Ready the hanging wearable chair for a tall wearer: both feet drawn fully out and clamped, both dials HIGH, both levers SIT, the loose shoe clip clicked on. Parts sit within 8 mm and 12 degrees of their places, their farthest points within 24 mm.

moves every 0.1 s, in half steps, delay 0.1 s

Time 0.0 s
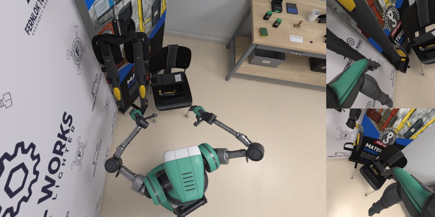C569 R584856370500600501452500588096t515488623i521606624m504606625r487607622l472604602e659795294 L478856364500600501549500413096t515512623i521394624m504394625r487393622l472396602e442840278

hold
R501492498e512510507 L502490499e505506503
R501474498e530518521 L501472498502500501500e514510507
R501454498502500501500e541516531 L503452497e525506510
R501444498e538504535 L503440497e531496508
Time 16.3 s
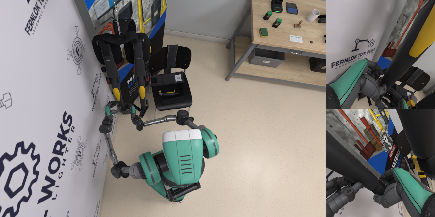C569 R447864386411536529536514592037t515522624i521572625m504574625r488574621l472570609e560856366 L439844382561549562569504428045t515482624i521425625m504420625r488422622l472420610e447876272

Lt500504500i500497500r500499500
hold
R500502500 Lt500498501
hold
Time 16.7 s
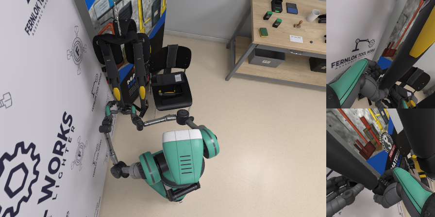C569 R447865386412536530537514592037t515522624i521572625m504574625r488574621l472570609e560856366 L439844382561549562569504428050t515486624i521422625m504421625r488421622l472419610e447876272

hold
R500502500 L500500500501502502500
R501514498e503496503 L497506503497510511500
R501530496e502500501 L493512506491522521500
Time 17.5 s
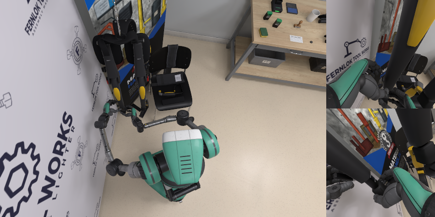C569 R447876384412536530537514592037t515522624i521572625m504574625r488574621l472570609e561858365 L436849383560572536543509410049t515485625i521422625m504421625r488421622l472419610e438866277

R503562489 L496516509480542526500
R503560489 L500508508478536512500
R502552491e504532476 L504504509476530502500
R500542494e505528478 L506504509475530500500
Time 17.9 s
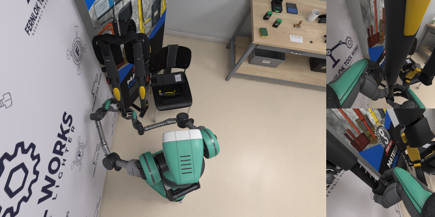C569 R447888383412536530537514592037t515522624i521572625m504574625r488574621l472570609e562864361 L436852384558581509517498402050t515486625i521421625m504421625r488420622l472418610e434857288

R501524496 L508502508475530498500
L508502506479526499500r500501500
L507494502494520502500
L504488499513512503500
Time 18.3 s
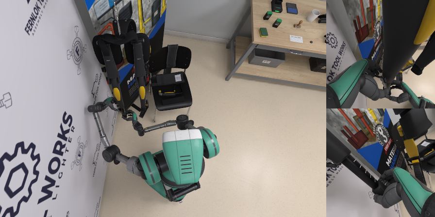C569 R448891382412536530537514592037t515522624i521572625m504574625r488574621l472570609e562866359 L438853385557581487499485401050t515486625i521421625m504421625r488421622l472418610e435851298

L501482498528506503500l500501500
L501482496536502505500t500499500
L501480496538500504500
L503480495540500504500
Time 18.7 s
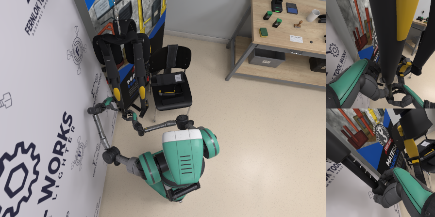C569 R448891382412536530537514592037t515522624i521572625m504574625r488574621l472570609e562866359 L438849385554584504496507400050t515485625i521421625m504421625r488421622l472419610e435855292

L501478496540500502500
L501478498540502502500i501501500
L501476498539502500500
L502476499539502500500
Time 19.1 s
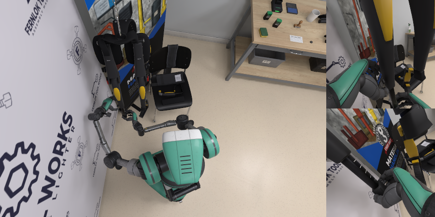C569 R448891382412536529536514592037t515522624i521572625m504574625r488574621l472570609e562866359 L438845385553581527496534406050t515485625i521420625m504421625r488421622l472419610e437862286

L500478500539502500500
L501480502539504500500
L501482502539504500500i500502500
L501482502539504500500
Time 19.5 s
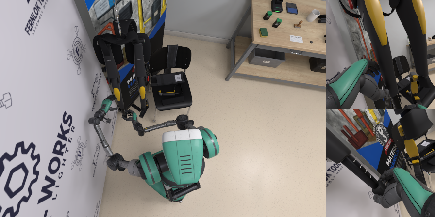C569 R448891382412536530537514592036t515521624i521572625m504574625r488574621l472570609e562866359 L438841386553571546494558419055t515490625i521420625m504421625r488421622l472419610e442869285

L501482502540504502500t500491499i501503500m500501500r500504500l500504500
L501482502540504502500t499479497i501508499m500504499
L501484502533504502500t500468494i501513498m500507499
L501488502527504501500i501512498
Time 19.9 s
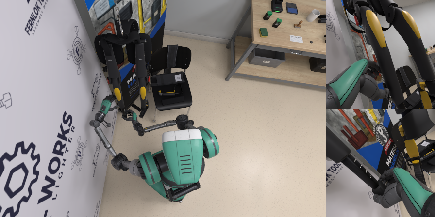C569 R448891382412536530537514592036t516521624i521572625m504574625r488574621l472570609e562866359 L437838387553558562492576435040t518480624i520425625m504425624r488424622l472423610e448874286

L502492501517502502500t498484497i501508499m500502500r500496500l500496500
Lt496495499i501503500m500498501
Rt501530490i499485496m500490497r500497500 L504498501502502501500t495502501i501499501m500497501
Lt495506501i502497500m500497500
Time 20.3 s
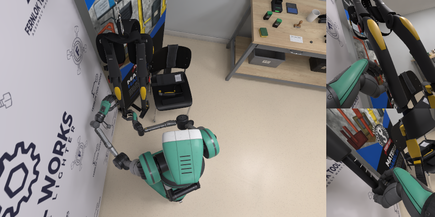C569 R448891382412537530537514592036t516522624i521572625m504574625r488573621l472570609e562866359 L437837387553554566491580441030t521472623i519429625m504425625r488421622l472419610e449875287

L504502501t495507501i502495500m500497500
Lt495507501
R497498497 L507504502i501494501
L507504502496502501500t497506500i501492501m500497500r500498500l500497500
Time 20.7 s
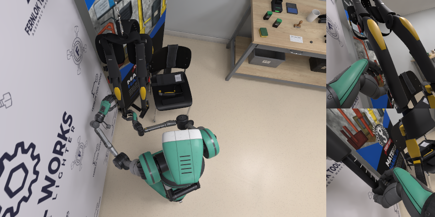C569 R448891382412537530537514592036t516522624i521572625m504574625r488574621l472570609e562866359 L437837388553554566491581441040t517480624i520428624m504423625r488421622l472419610e449875287

L506504500492502500500t498510500i501487501m500493500r500494500l501496500
L506504498483500498500t499512500i501485501m500491500r500492500l500492499
R497498497 L504506499477498500500t500509500i502486500
L501506498475498500500t500505500i502491500l500497500
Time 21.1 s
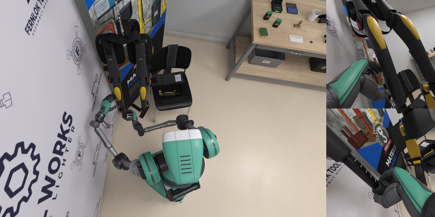C569 R448891382412537530537514592036t516522624i521572625m504574625r488574621l472570609e562866359 L437838387553559561492575434063t515492624i520414625m504414625r488413622l472411609e447874286

L497506497479498499500i502495500
L495502495487500499500i501497500
Rt500522494i500489498m501493498r500497500 L491502496494500500500i501500500
Rt500506499i500497500m500498500r500499500 L482500496i500502500
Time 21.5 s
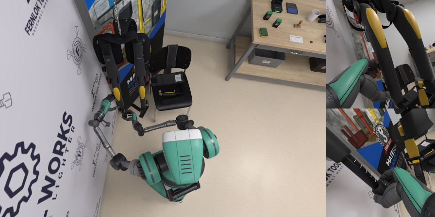C569 R447891382412536529536514592037t515521624i521572625m504574625r487574621l472570609e562866359 L436839386553564555493568427068t515494624i522409625m504413625r488412622l473410609e444871285

Rt500499500i500501500m500501500r500501500l500501500 L475502492498498499500t500496500i499504500m500503500r500503500l500502500
R502496499t500499500i500501500m500501500r500502500l500502500 L478504481495494495500i499506500l500503500
Rt500499500i500502500m500502500r500502500l500503500 L487512466489488488500t500496500i499503500m500501500
R504498499t500499500i500502500m500502500r500503500l500503500 L502518446482482478500t501486499i500507500m500504500r500501500
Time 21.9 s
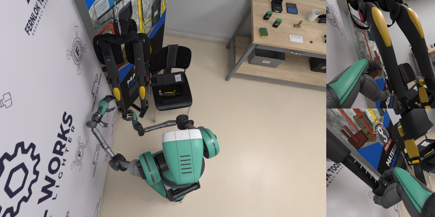C569 R448890382412536530537514592041t515519624i521575625m504576625r487576621l472571609e562866359 L432840383554564555498566425060t515490624i521414625m504415625r488415622l473413609e444871282

R503498497t500493500i500506500m500506500r500506500l500508500 L515524432476476471500t500500501i500502500m500501500
R503498497t500493500i500507500m500506500r500506500l501509500 L524526426473472468500t500504500
R505498497t500497500i500503500m500502500r500501500l500507500 L529528430471472468500
R514496496t500496500i500504500m500504500r500503500l501505500 L544526445471472468500
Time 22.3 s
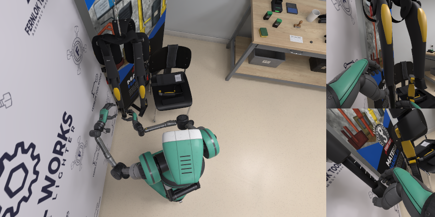C569 R448890382412536530537514592053t515513624i521581625m504582625r487581621l473581609e563866360 L436845369557562554525549417058t515490624i521417625m504417625r488415622l473413609e448877265

R523492494m500502500r500503500l500504500 L556526463473472468500
R536484488l500504500e535522501 L572524481473474468500
R549474481t500504500i500496500m500496500r500497500l500498500e547540490 L581524493473474468500e530516473
R565464471501500498500t500507500i500497500m500499500e559550480 L585522502473474470500
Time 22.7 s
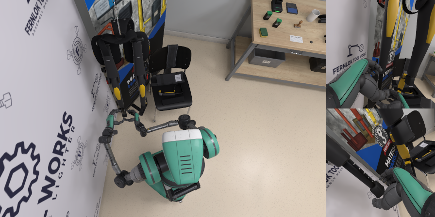C569 R455887379412536529536514592056t515511624i521583625m504583625r487583621l473585609e569870360 L449850364560559554550525417059t515491624i521417625m504417625r488415622l473413609e455881255

R579454463t501516498i500493499m500497499l500497500e562538490 L585522511473474470500
R591442453503502495500t500503500i500498500m500499500e559520503 L583522532476476471500
R596436450505502495500t500496500m500498500e553508513 L578522554479478475500
R597430458506502492500e550500516 L573520574481480476500
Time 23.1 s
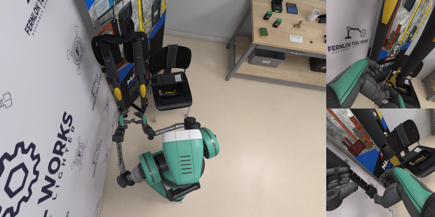C569 R472877371413539531537511592046t515518624i521578625m504580625r487580621l473582609e581875360 L466855370562556555566501425059t515491624i521417625m504417625r488415622l473413609e457883259

R597428475506500492500i500501500e551508505 L564516578482482480500
R595422498506502490500e551504505 L550512565486486485500
R592422519505502488500e550494516 L532508543492490492500
R580420539505502488500e545476530 L515502519
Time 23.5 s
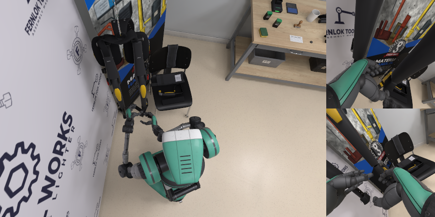C569 R491862369416543533539506592049t515515624i521579625m504580625r487580621l473582609e591876362 L476857383563554556572486432059t515491624i521417625m504417625r488415622l473413609e459884274

R565428551506502490500e540470535 L505502505498498499500
R542436566506502490500 L500500500
R524450574506502490500
R511458580504500493500
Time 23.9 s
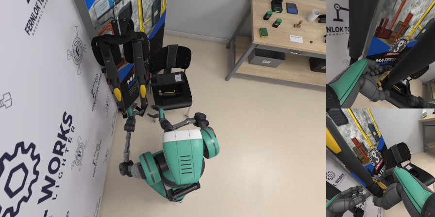C569 R501849381420548535540500592050t515515624i521579625m504580625r487580621l473582609e597870368 L477858384563554556573485433059t515491624i521417625m504417625r488415622l473413609e459885276

R505464573505500495500e514472523
R502472555e509476518
R501482537501502498500e503482512
R501492518
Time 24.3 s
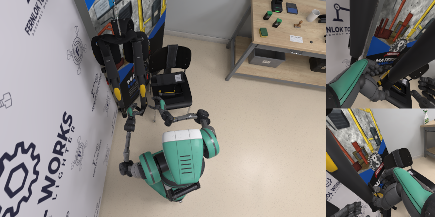C569 R502844393421550536540497592050t515515624i521579625m504580625r487580621l473582609e600865372 L477858384563554556573485433059t515491624i521417625m504417625r488415622l473413609e459885276

hold
hold
hold
hold
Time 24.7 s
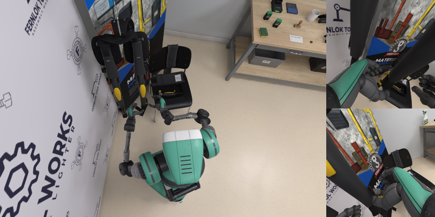C569 R502844394421550536540497592050t515515624i521579625m504580625r487580621l473582609e599865372 L477858384563554556573485433059t515491624i521417625m504417625r488415622l473413609e459884276

hold
R499500498
hold
hold
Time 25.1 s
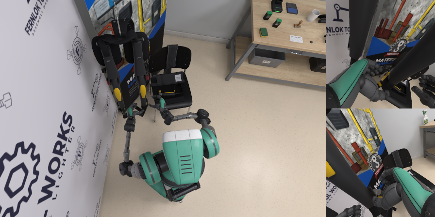C569 R502844394421550536540497592050t515515624i521579625m504580625r487580621l473582609e599865372 L477858384563554556573485433059t515491624i521417625m504417625r488415622l473413609e459884276

hold
R496500499 L505504503
R493502498502498499500 L511510510
R487502499 L519518516502498499500
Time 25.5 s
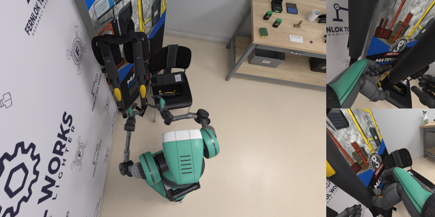C569 R501844394421550536540497592050t515515624i521579625m504580625r487580621l473582609e599865372 L478858385563554556573485433059t515491624i521417625m504417625r488415622l473413609e459885276

R485502500 L524524523
R481502499499498498500 L529528523501498498500
R482504496 L529526523499498498500
R485502498500498500500 L523522519
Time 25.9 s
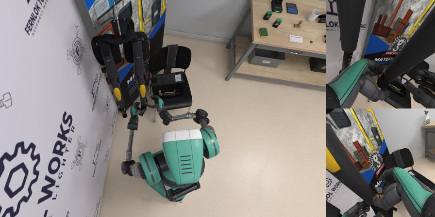C569 R498845393421551535539496592050t515515624i521579625m504580625r487580621l473582609e596865372 L483864390562553557573485434059t515491624i521417625m504417625r488415622l473413609e463887277

R489502499 L516516514500498500500t500497500i500503500m500502500r500503500l500503500
Lt500491500i500509500m500508500r500508500l500509500
Lt500487500i500512500m500512500r500512500l500512500
Lt500489500i500512500m500511500r500512500l500512500
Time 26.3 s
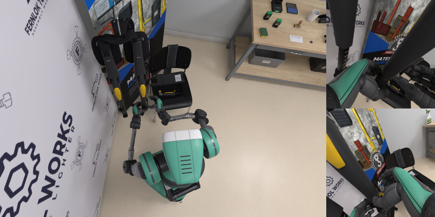C569 R496845393421550535538496592050t515515624i521579625m504580625r487580621l473582609e595865372 L485866392562553558574485434043t515483624i521425625m504424625r488423622l473422609e465887278

Lt500490500i500496500m500510500r500507500l500505500
Lt501491498i500503499m500500499r500502500
Lt502479495i500510498m500503498
Lt503471491i499516497m500507497
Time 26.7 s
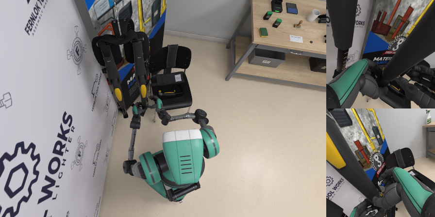C569 R496845393421550535538496592050t515515624i521579625m504580625r487580621l473582609e595865372 L485866391562553558574485434039t515479624i521426625m504425625r488429622l472428609e465887278

L502500499m501509498r500504499
Lt502471491i499519496m501513497r500506499l500503500
hold
L500500500m500512497
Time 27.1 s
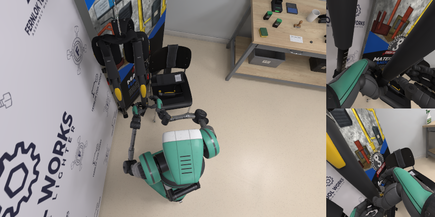C569 R496845393421550535538496592050t515515624i521579625m504580625r487580621l473582609e595865372 L485866391562553558574485434037t515479624i521427625m504426625r487431622l472430609e465887278

Lm500511497
hold
hold
R491498498
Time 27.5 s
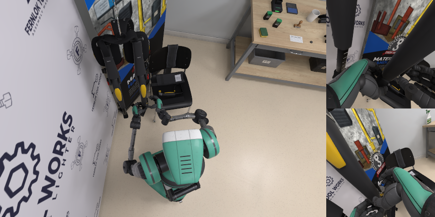C569 R496845393421550535538496592050t515515624i521579625m504580625r487580621l473582609e595865372 L485866391562553558574485434037t515479624i521427626m504426625r487431622l472431609e465887278

R482498496502498499500t500503500i500497500m500498500r500497500l500498500
R478498495t500508500i500492500m500492500r500492500l500493500
R482500496t500512500i500488500m500488500r500488500l500489500
Rt500502500i500498500m500501500r500496500l500496500
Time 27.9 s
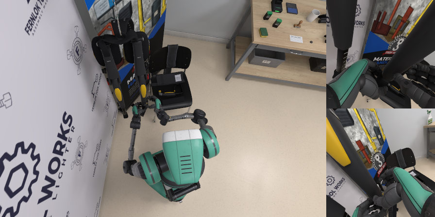C569 R493845393421550535538495592037t515522624i521577626m504572625r487572622l473574609e592865372 L484866391562553558574485435037t515479624i521427626m504426625r487431622l472431609e465887278

R495500495t501511497i500492498m500502499
R497498495t502523492i500485496m500499498
R498498494t504533488i500478495m500493498
R500496492t504528489
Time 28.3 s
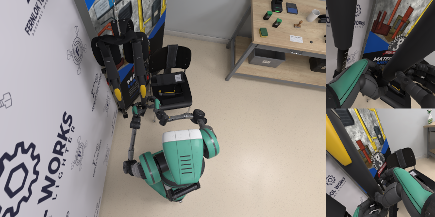C569 R493845392421550535537495593025t514532621i521573625m504573624r487573622l473574609e592865371 L485866391562553558574485435037t515479624i521427626m504426625r487431622l472431609e465887278

R500498494t505527489i499477494m501488497r500496500l500496500
R499500496t504516494i499489497m501491499r500494500l500494500
R499500496t503517493i499487496m501489498r500492500l500492500
Rt503517493m500488498r500494500l500494500
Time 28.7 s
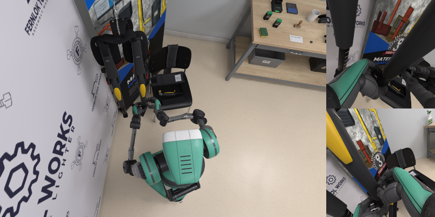C569 R493844391421550535538495593010t515542619i521563624m504571624r487567622l472568610e591865371 L484866391562553558574485435037t515478624i521427626m504426625r487431622l472431609e465887278

Rt503511496i500490497m500490498r500496500l500496500
Rt502506499i500494499m500491499
Rt502501500i500497500m501494499
Rt501498501i499500500m501495499
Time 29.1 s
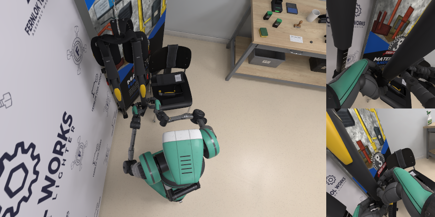C569 R493844391421550535538495592011t515540621i521562624m504569625r487563622l472565610e591865371 L484866391561554558574485435037t515478624i521427626m504426625r487431622l472431609e465887278

Rt501500500m500498500
R498500499t499501499i500500499m500501500
R498500501t499501499i501500500r500501500l500501500
R501500502t499499500i501501500m500502500r500502500l500502500e505496505
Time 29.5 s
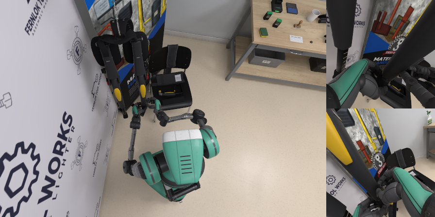C569 R493844391421550535538495593012t515539621i521563624m504570625r487563622l472565610e591865371 L484866391562553558574485435037t515478624i521427626m504426625r487431622l472431609e465887278

R503500503t500498500i500502500m500503500r500503500l500503500
R503500503t500497500i500503500m500503500r500504500l500504500 L502502499
R503500503t500484502i500510501m500508500r500511500l500512500 L502504499
Rt501475503i500512501m500509500r500511500l500513500 L499508498
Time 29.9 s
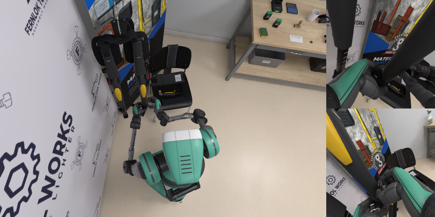C569 R494844392421550535537495593023t514533621i521568624m504575625r487569622l472571610e592865372 L485866391562553558574485434037t515479624i521427626m504426625r487431622l472431609e465888278

Ri500510501m500506501r500510500l500510499 L499508498
Rt500491501m500501500
Rm500498500
hold
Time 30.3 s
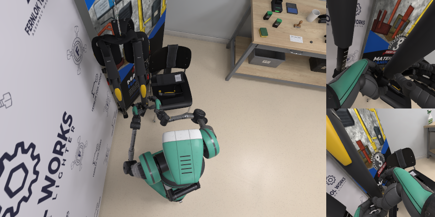C569 R494844392421550535537495593049t515515624i522578625m504580625r487579622l472581609e593865372 L485867391562553558574485434037t515479624i521427626m504426625r487431622l472431609e465888277

hold
R503508505498486494500i499501500 L501512498
R506518509496468486500 L503528495
R512526515494452479500i500501500 L504546491
R513530517493444475500t500499500i500502500m500501500r500502500l500502500e584472511 L504556491
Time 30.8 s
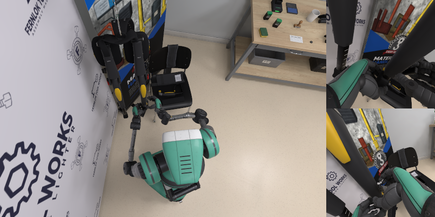C569 R494847393420555523524495597049t515515624i521579625m504579625r487579622l472581609e601864373 L485871391562553558574485434037t515479624i521427626m504426625r487431622l472431609e467889273

R508528516490442478500e573466512 L503560489
R504522514487446483500 L503560489
R499512511484454488500 L503560489
R494504508481462492500 L501558489
